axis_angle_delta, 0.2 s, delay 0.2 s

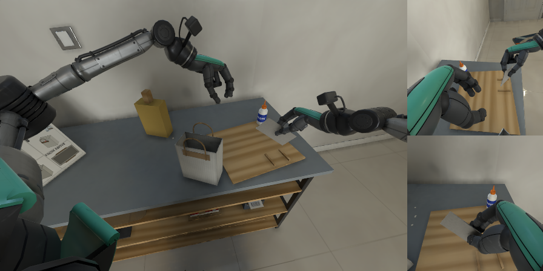R 601 47 178, -15 59 -79, 93 37 9, 0, tips 15 41 125, 24 54 126, 7 53 125, -10 43 56, -22 42 51. L 537 222 305, -11 -41 -91, -95 32 -3, 30, tips 15 -23 125, 23 -69 125, 6 -68 125, -10 -40 66, -22 -39 60. Base. Head 30 34. Camera 143 44 529, 62 42 -66, 50 -87 -8

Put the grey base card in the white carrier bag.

right position: -2.6 1.5 2.8; rotation: 0.74 0.39 -0.55 17.9; thumb: 0.1 0.8 -0.3; index: -0.1 -0.5 -0.2; middle: 0.0 -0.5 -0.2; ring: 0.0 0.0 0.0; little: 0.1 0.0 0.0
left position: 1.9 -5.9 0.0; rotation: -0.11 0.22 0.97 17.4; gripper: 2.8; thumb: 0.0 -0.2 0.0; index: 0.0 0.1 0.0; middle: 0.0 0.0 0.0; ring: 0.0 0.0 0.1; little: 0.1 0.0 0.0
base: 0.0 0.0 0.0
